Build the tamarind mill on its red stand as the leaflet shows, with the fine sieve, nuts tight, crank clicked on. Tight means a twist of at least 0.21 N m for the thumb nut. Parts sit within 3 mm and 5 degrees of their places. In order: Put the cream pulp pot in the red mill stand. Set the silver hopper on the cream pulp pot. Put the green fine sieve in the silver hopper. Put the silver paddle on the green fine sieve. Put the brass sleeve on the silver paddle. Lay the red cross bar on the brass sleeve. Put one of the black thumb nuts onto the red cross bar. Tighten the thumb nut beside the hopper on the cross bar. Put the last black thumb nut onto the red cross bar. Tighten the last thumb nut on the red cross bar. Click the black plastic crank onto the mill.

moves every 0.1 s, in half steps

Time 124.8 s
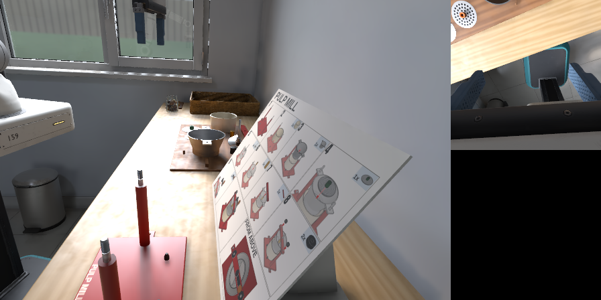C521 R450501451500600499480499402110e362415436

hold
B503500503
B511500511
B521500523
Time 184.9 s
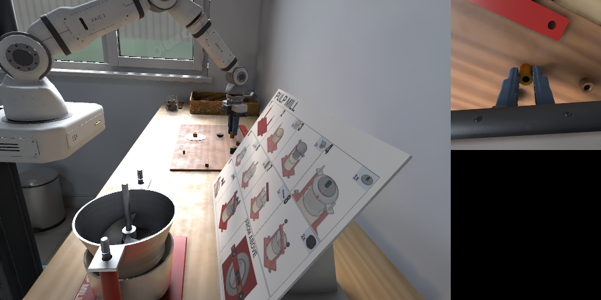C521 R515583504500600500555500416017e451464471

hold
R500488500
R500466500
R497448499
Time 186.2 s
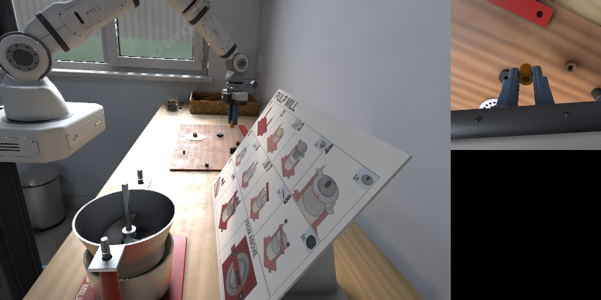C521 R515571501500600500555500416017e447455466

R478476404500498500500
R475474396
R473472393
R474474394
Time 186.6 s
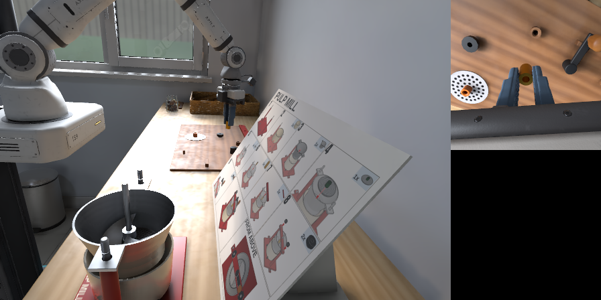C521 R510566481500600500555500417017e443444454

R474474394
R474474394
R474474394
R474476394
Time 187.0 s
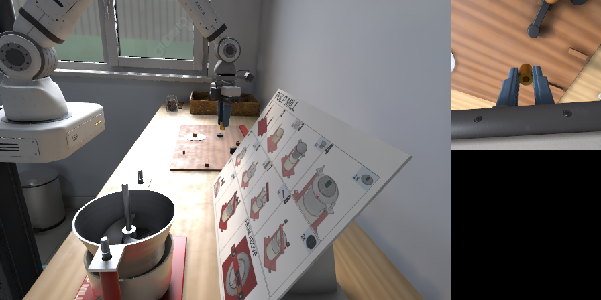C521 R504560455500600500555500417017e437436442

R477476395
R477476395
R474476394
R474476394
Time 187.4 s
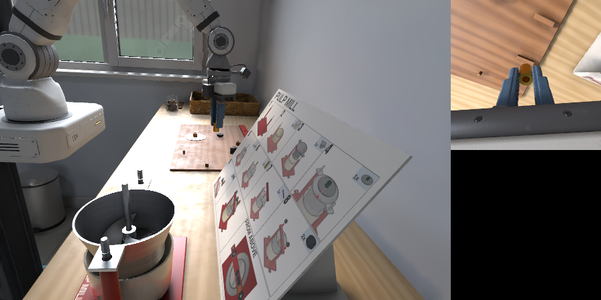C521 R499555433500600500555500417017e432431431

R474476394
R474476394
R476476393
R476478393498498501500
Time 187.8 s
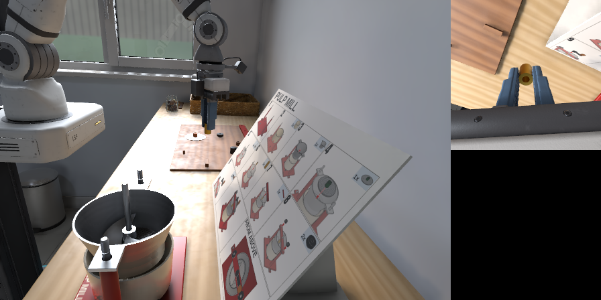C521 R493550411500600500555500417017e426427421

R474478394
R474478394
R474480394
R476480393
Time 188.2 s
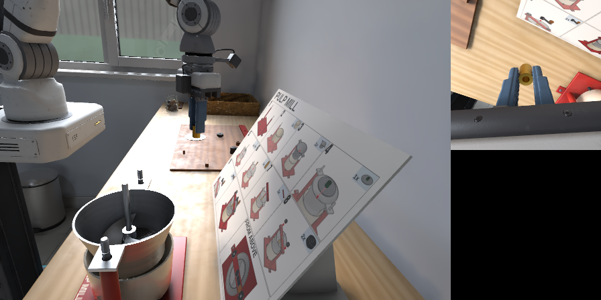C521 R488546388499600500556501417017e421426412

R478480392499500498500
R476480393
R476480393
R474480394
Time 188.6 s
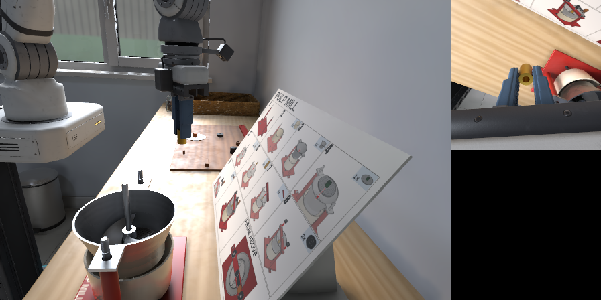C521 R484542369500600500556500417017e418427403

R476482393
R476482393
R476482393498498501500
R475482396
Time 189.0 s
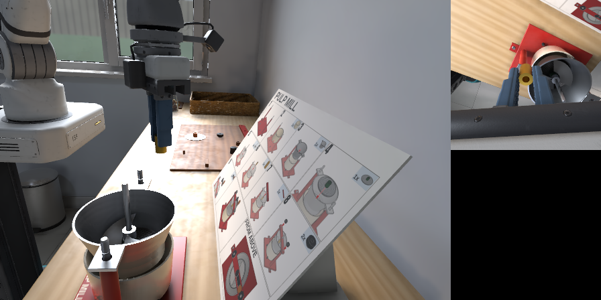C521 R478538346500600500556500417017e417429394

R478482399
R481486416
R487490438
R493494469
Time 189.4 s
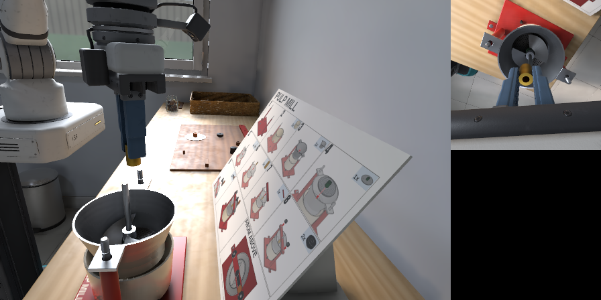C521 R474535325499600500557500418017e416433385

hold
hold
hold
R493516497
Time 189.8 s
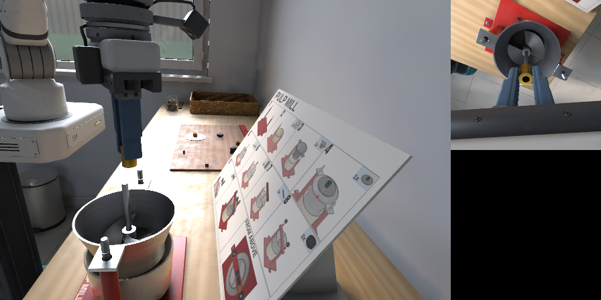C521 R473535324499600500557500418017e416434385

R489530493
R490532494
R496524498
R498520501
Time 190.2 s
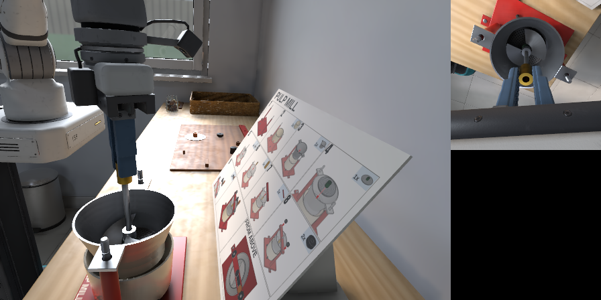C521 R472540323499600500557500418017e417435383

R500520500
R500528500
R500534500
R500538500
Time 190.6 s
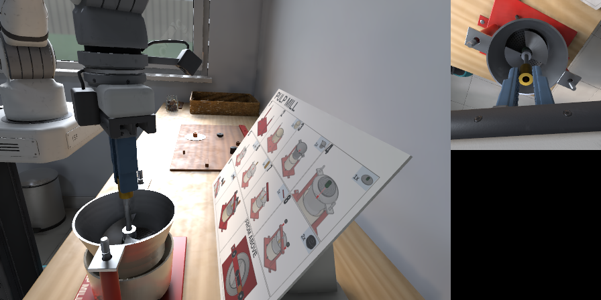C521 R472547323499600500557500418017e418437381

R500536500
R500538500
R500538500
R499536498
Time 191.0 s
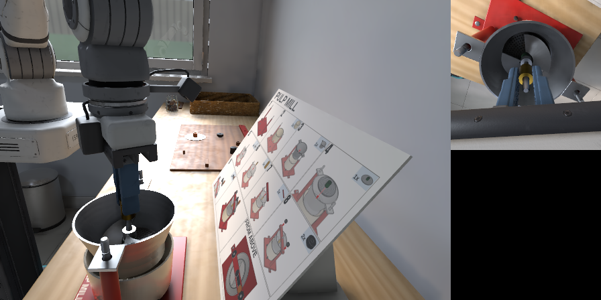C521 R472555323499600500557500418017e421440379

R499532498
R500518500
hold
R498500501
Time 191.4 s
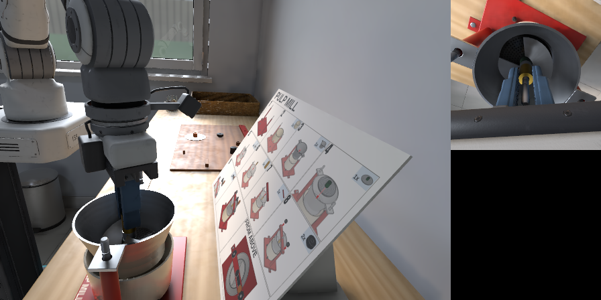C521 R472559323499600500557500418017e422442377

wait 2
R500500500
hold
R500500500500500500513
hold
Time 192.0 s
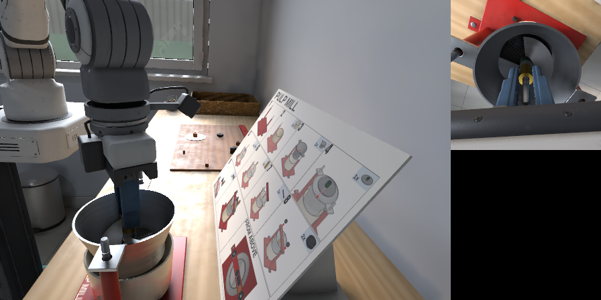C521 R472559323500600500557500418017e422442377

hold
hold
hold
hold
R500486500
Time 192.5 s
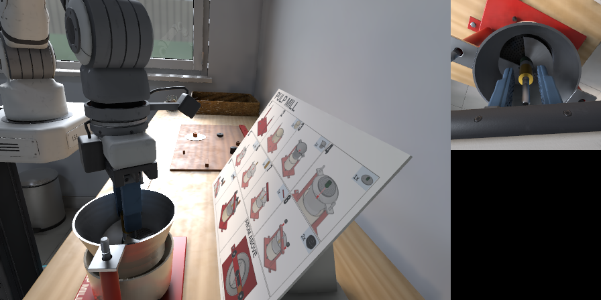C521 R472559323500600500557500418030e422442377

R500462500
R500436500
R501418502
R504416519500496500500
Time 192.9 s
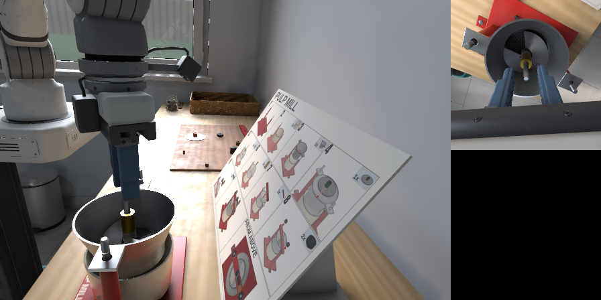C521 R472545323500600499557500418030e418437381

R513426546500492500500
R522446576500488500503
R527468596500484500500
R530486605500484500500
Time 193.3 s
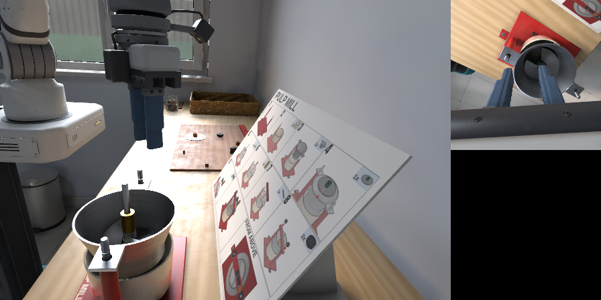C521 R476535337500600499563499423033e415430392

R531494607503484501500
R531498607503484501500
R530502605500484500500
R529506608500484500500
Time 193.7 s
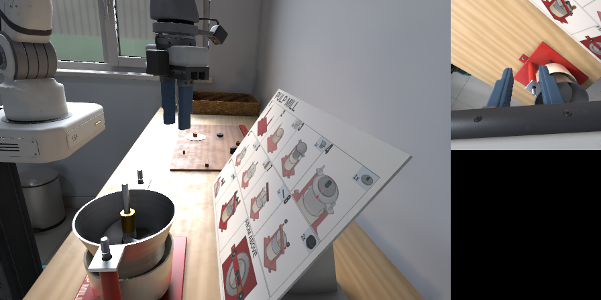C521 R482535360500600499572500431033e416426403

R529508608502484499503
R530510605502484499500
R530512605502486499500
R530512605500486500500
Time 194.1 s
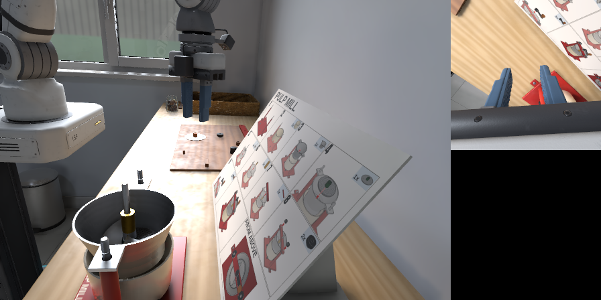C521 R489537385500600499580500440036e418424412

R530514605500484500500
R530516605503484501500
R530518605503484501503
R532518604502484499500
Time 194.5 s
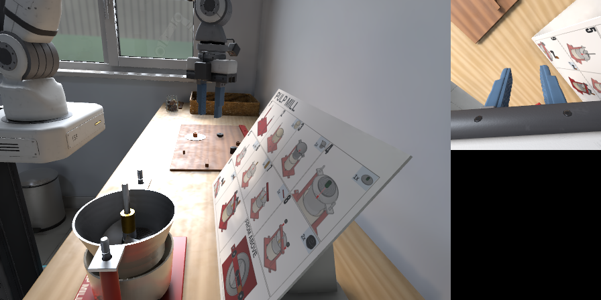C521 R496541407500600499587500450037e422425420

R530518605502484499500
R530518605502484499500
R530520605500484500500
R529522604500484500500
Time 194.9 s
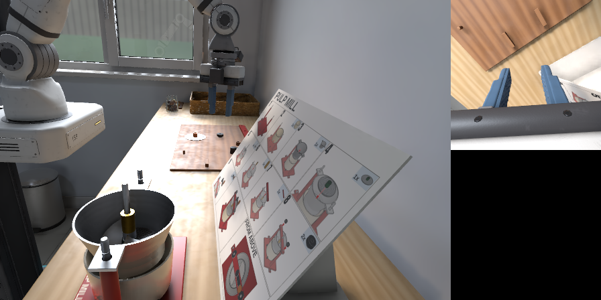C521 R502544427500600499591500459039e428428429

R529522604502486499500
R531522603502486499503
R532524604502484499500
R530524605500484500504
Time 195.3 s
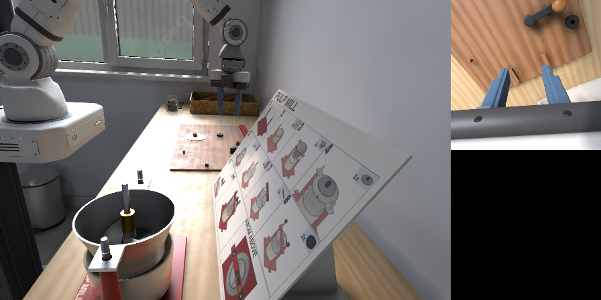C521 R509550452500600499596500471043e434433439

R529524604500484500500
R529524604502484499500
R531526603503484501500
R531526603503484501500
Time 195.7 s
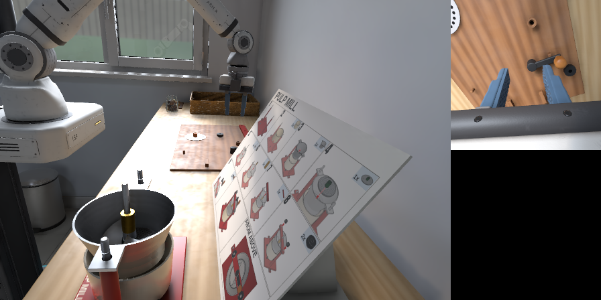C521 R515555473499600500598501482043e441441450

R531526603502484499500
R529526604502484499503
R529526604500486500500
R531526603500486500500
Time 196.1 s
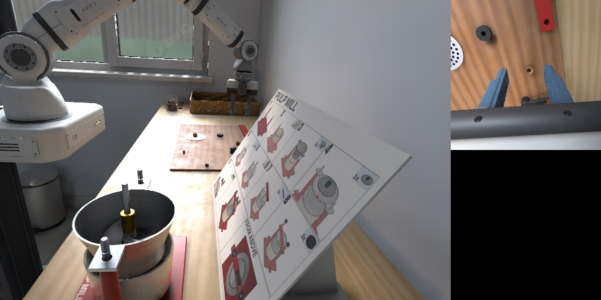C521 R521561495499600499600501493046e447453462

R532526604502484499500
R529524604502484499500
R529524604502484499500
R526522591502486499500
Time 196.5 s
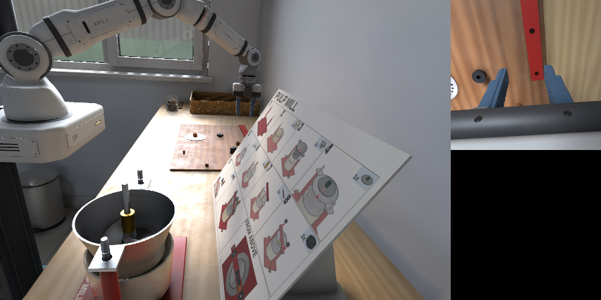C521 R528566517499600500600501505046e452469474

R521516571502490499500
R512508544502494499500
R506502518
R502500503
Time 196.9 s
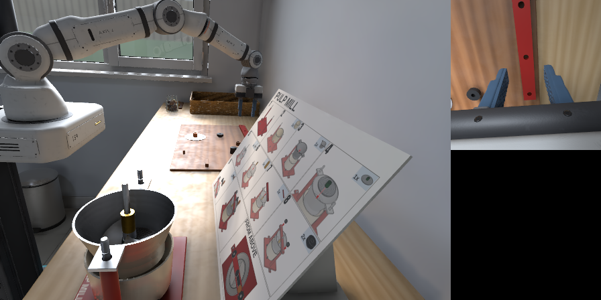C521 R530568525500600500600500509046e454480479

hold
hold
R500522500
R499548498
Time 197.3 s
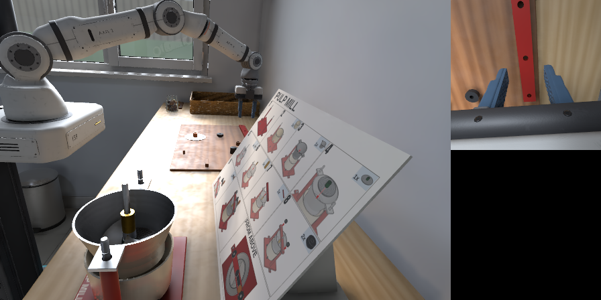C521 R530571525500600501600500508046e455480479

R499568498
R501568497499500498493
R501558497
R500542500
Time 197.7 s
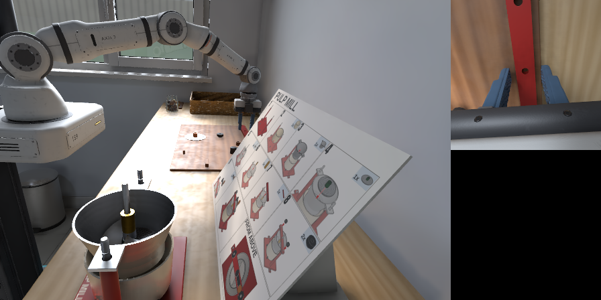C521 R530584524500600500600500509039e456488480

R501522502
hold
hold
R497498499500500500461
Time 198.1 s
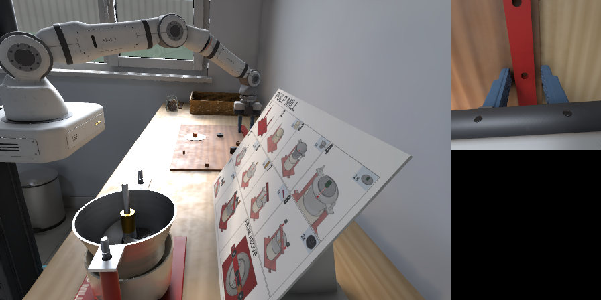C521 R530586525500600500600500509034e457490480

hold
R500500500
hold
R500496500
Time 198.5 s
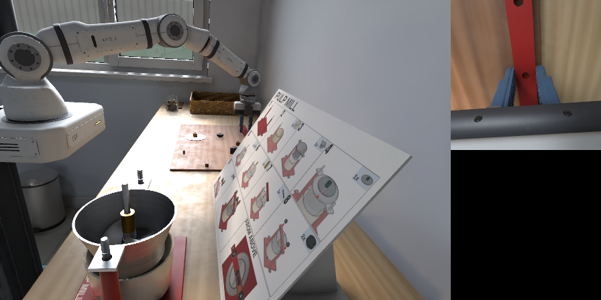C521 R530586525500600500600500509026e457489480

R500478500
R500454500
R499444498
R499448498
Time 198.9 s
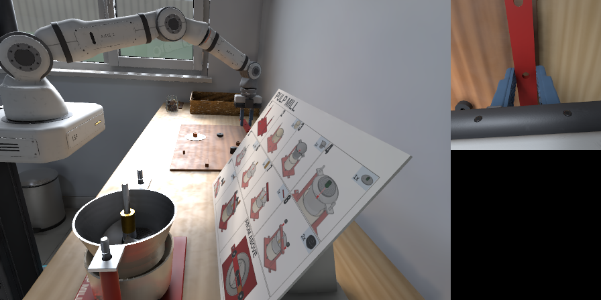C521 R530578524500600500600500509026e456485480

R500470500
R498488501
hold
R500498500
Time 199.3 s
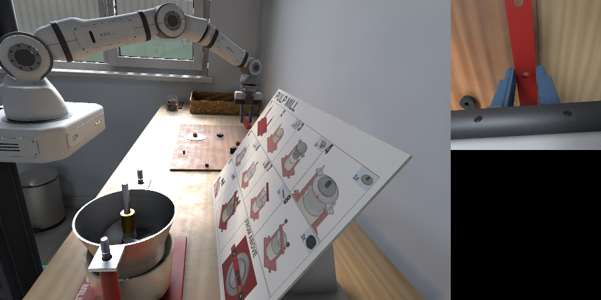C521 R530575525500600500600500509026e455483479

R500496496
R496492474
R491484450
R486474422
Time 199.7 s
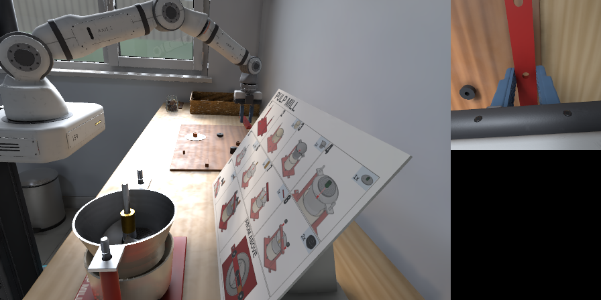C521 R529573518500600500600500509026e455477477

R481472405
R478470397
R476470393
R474472394
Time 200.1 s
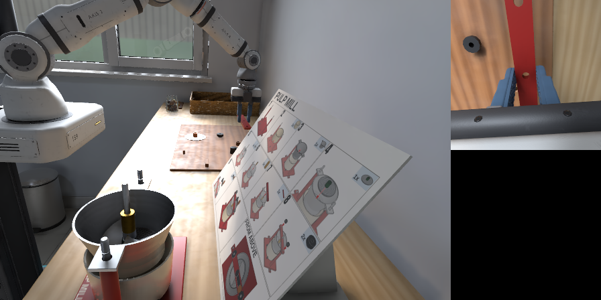C521 R524567496500600500600500509026e452461465

R472474394
R473474395
R473474395
R470476395
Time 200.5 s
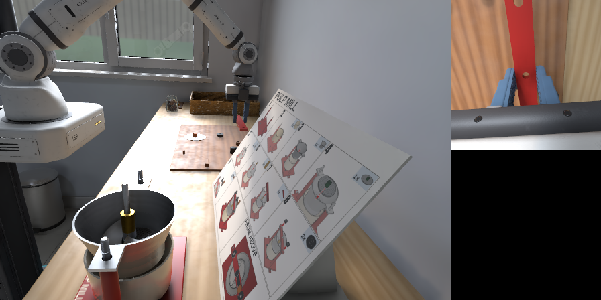C521 R519562474500600500600500509026e447449453

R470478395
R470478395
R468478396
R468480396
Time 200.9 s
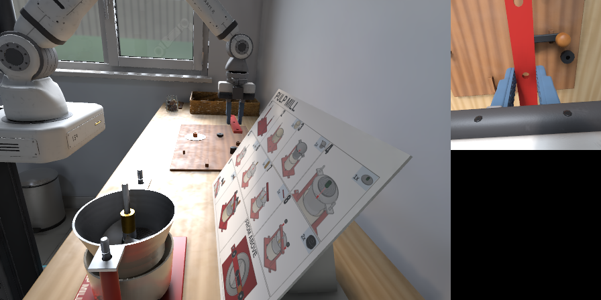C521 R512558452500600501600500509026e441440442

R468480396
R470482395
R468482396
R468482396
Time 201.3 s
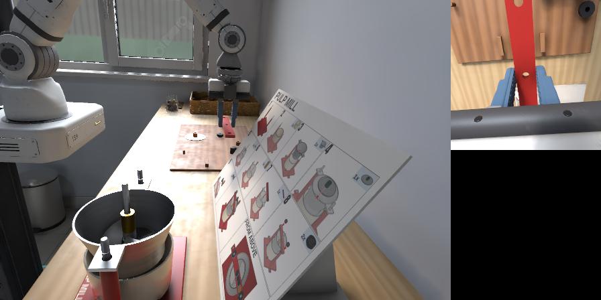C521 R507554432500600501600500509026e436434431

R468482396
R470484395
R470484395
R470484395
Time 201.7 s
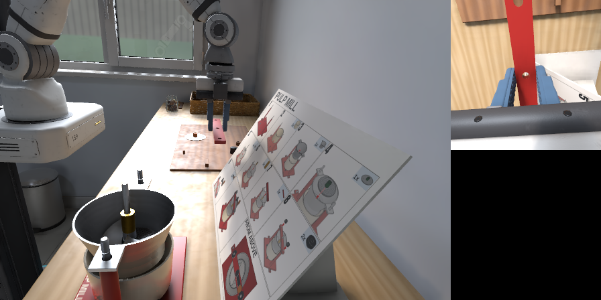C521 R499551407500600501600500509026e430431421

R470484395
R472486394
R472486394
R472484394
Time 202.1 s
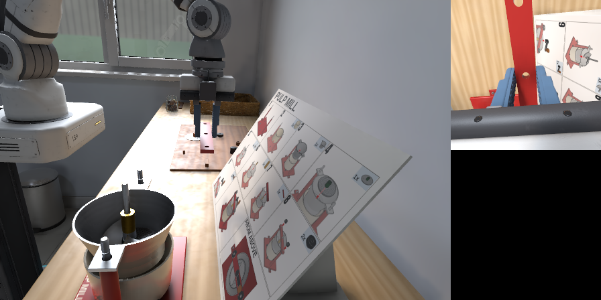C521 R493548385500600501600500509026e426429411

R472484394
R474484394
R474484394
R474484394
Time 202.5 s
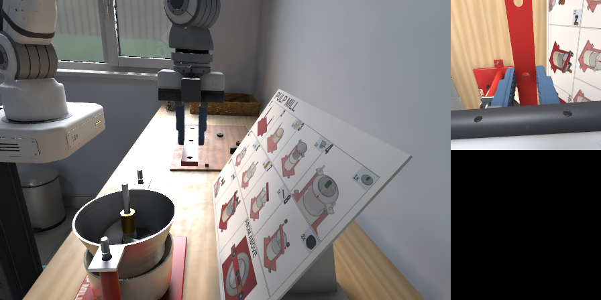C521 R488544362500600500600500509026e423430402

R474484394
R476482393
R478482392
R477480395
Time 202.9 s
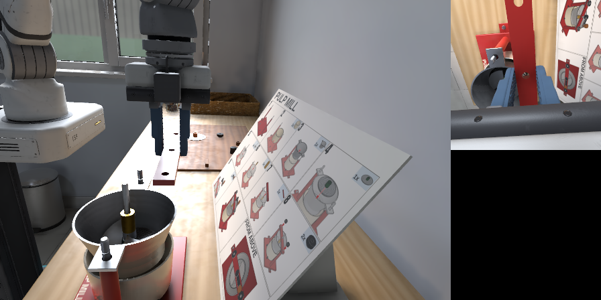C521 R482541340499600501600501509026e421433392

R478482399
R482484418
R488488440
R493492469
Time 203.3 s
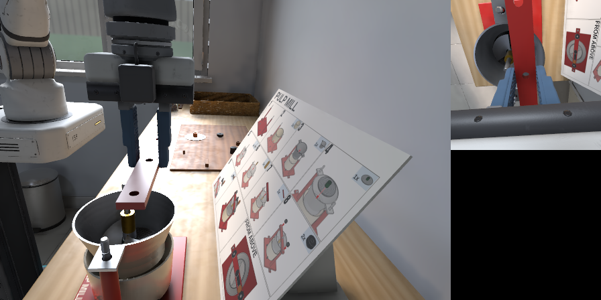C521 R479538324499600500600501509026e420437383

R498496489
hold
hold
R477508500500502500500
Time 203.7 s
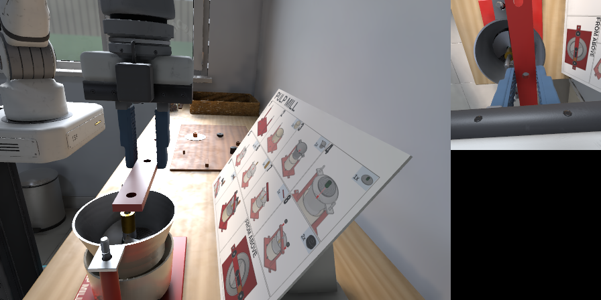C521 R479538323499600500600501509026e420437383

R455518499
R458524499
R477528500
R493528500500500500500
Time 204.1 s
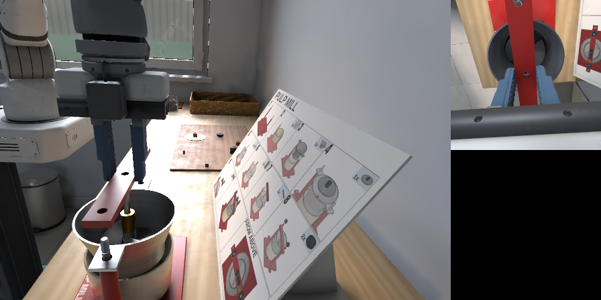C521 R472544323499600500600501508026e417436382

R499522498
R499520498
R500522500
R500522500
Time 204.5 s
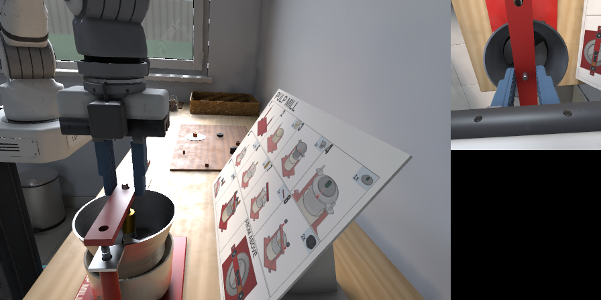C521 R472548323500600500600500508026e419438381

R500520500
R500520500
R500520500
R499512498
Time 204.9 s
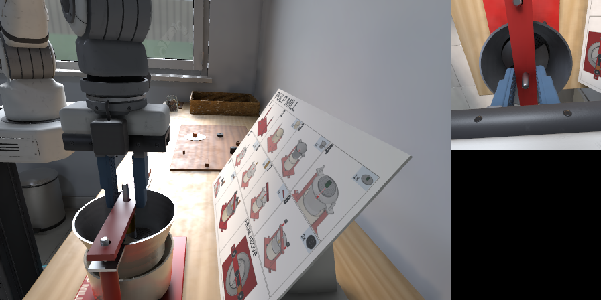C521 R472553323500600500600500508026e420439379

R500504496
R502500499
R504500502
R500500504
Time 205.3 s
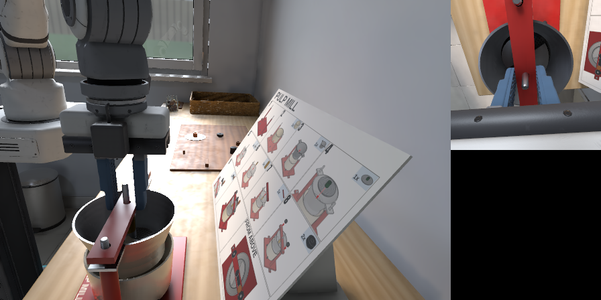C521 R472553323499600500600501508026e420440379

R499500505
R497500502
R496500500
R498498497
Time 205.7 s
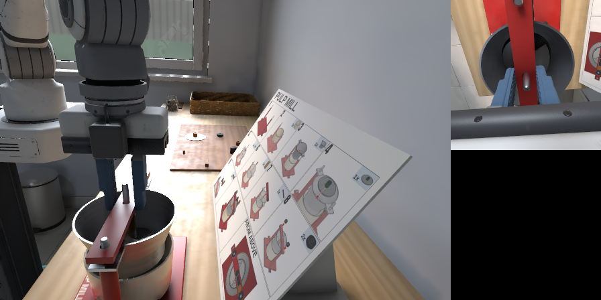C521 R471553323500600500600500508026e420440379

R502500496
R502502499
R501504502
R499506503
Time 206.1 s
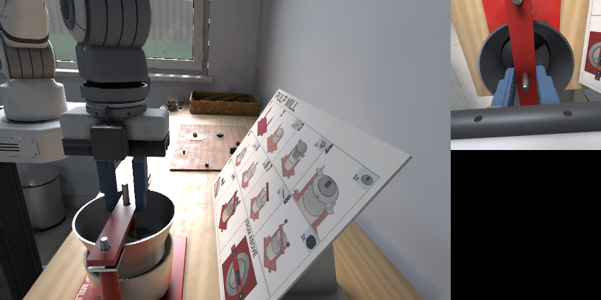C521 R471554323500600500600500508026e420440379

R499508503
R499506503
hold
hold
R501502502500500500512
